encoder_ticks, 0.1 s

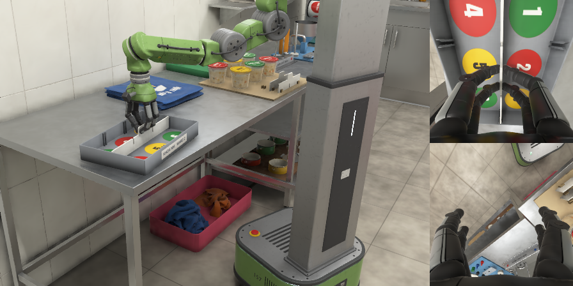R joints 55 -27 95 50 105 165 -17, 296 -509 211, 0 0 -100, 40 91 0, 126, tips 18 -74 147, 18 74 147, -18 74 147, -18 -74 147. L joints 83 -4 62 42 135 124 -98, 133 651 66, -2 0 -100, 88 48 -2, 0, tips 18 6 146, 18 -7 145, -18 -7 146, -18 6 146. Torso joints 741. Base. Camera -1074 1273 610, 73 -55 -40, -59 -81 2
2678,1739,3133,2618,3242,3922,1860,126,18,-74,147,18,74,147,-18,74,147,-18,-74,147,2989,2003,2754,2522,3588,3464,938,0,18,6,146,18,-7,145,-18,-7,146,-18,6,146,741,0,0,2048

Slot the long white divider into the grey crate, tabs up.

2678,1739,3133,2618,3242,3922,1860,126,18,-74,147,18,74,147,-18,74,147,-18,-74,147,2989,2003,2746,2525,3594,3454,945,0,18,-23,126,18,34,112,-18,35,112,-18,-34,113,741,0,0,2048
